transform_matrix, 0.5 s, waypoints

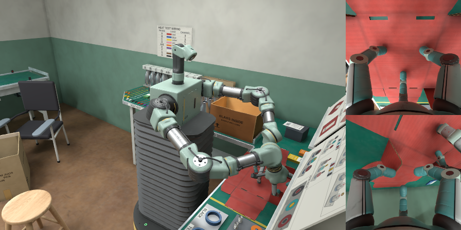R 625 -109 79, 25 41 -88, 4 90 44, 44, tips 0 -26 132, 28 16 133, -28 16 133. L 532 10 17, -1 0 -100, 91 41 -1, 79, tips 0 48 147, 41 -25 146, -41 -24 146. Base. Camera 650 -1071 801, -48 78 -41, 85 53 1
right matrix: -0.968 0.042 0.249 0.625 0.145 0.899 0.414 -0.109 -0.206 0.436 -0.876 0.079; gripper: 0.044; thumb: 0.000 -0.026 0.132; index: 0.028 0.016 0.133; middle: -0.028 0.016 0.133
left matrix: -0.405 0.914 -0.006 0.532 0.914 0.405 -0.004 0.010 -0.001 -0.007 -1.000 0.017; gripper: 0.079; thumb: 0.000 0.048 0.147; index: 0.041 -0.025 0.146; middle: -0.041 -0.024 0.146
base: 0.000 0.000 0.000

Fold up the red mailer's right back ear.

right matrix: -0.985 0.078 0.156 0.640 0.117 0.958 0.262 -0.058 -0.129 0.276 -0.953 0.030; gripper: 0.049; thumb: 0.000 -0.033 0.135; index: 0.027 0.016 0.132; middle: -0.027 0.016 0.132
left matrix: -0.408 0.913 -0.002 0.530 0.913 0.408 0.002 0.011 0.002 -0.001 -1.000 0.000; gripper: 0.087; index: 0.040 -0.026 0.148; middle: -0.052 -0.027 0.147
base: 0.000 0.000 -0.001
